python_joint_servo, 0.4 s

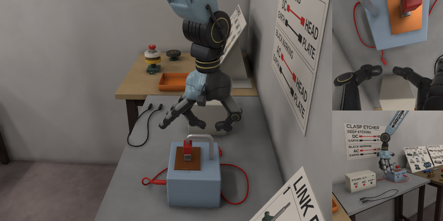R joints 14 47 24 106 -30 29 -121, 723 69 99, 7 6 -100, -87 50 -3, 24, tips 0 -25 158, 30 125 156, 0 22 160, -30 125 156. Torso joints 580. Camera 502 -650 547, 13 88 -46, 99 -17 -5
arm.servo_j([0.242, 0.813, 0.424, 1.851, -0.524, 0.507, -2.115])
arm.gripper.move(0.024)
arm.move_thumb(0.000, -0.025, 0.158)
arm.move_index(0.030, 0.125, 0.156)
arm.move_middle(0.000, 0.022, 0.160)
arm.move_ring(-0.030, 0.125, 0.156)
torso.move(0.580)

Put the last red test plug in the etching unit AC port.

arm.servo_j([0.299, 0.974, 0.527, 1.668, -0.555, 0.679, -2.376])
